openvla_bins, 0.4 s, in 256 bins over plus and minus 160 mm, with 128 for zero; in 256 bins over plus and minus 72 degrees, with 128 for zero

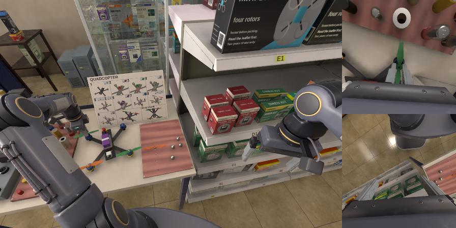R 275 134 423, 0 70 71, -97 -16 16, 110. L -458 101 796, -1 70 71, -40 -66 64, 15. Base. Camera 701, 0 -70 -72

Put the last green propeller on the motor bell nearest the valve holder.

128 128 128 128 128 128 255 128 133 133 128 128 128 0 128 128 128
